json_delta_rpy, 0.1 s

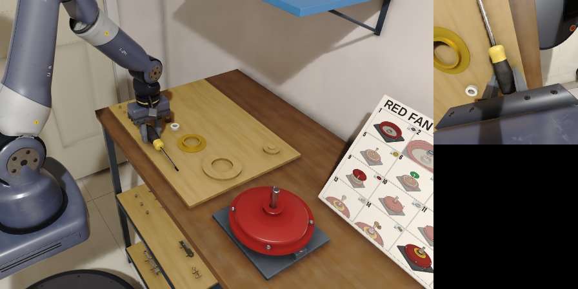R 425 102 27, 0 1 -100, -100 2 0, 32. Base. Camera 52 -738 715, 46 63 -62, 82 -57 3

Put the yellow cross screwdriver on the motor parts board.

{"arm": {"grip": 0.49}}
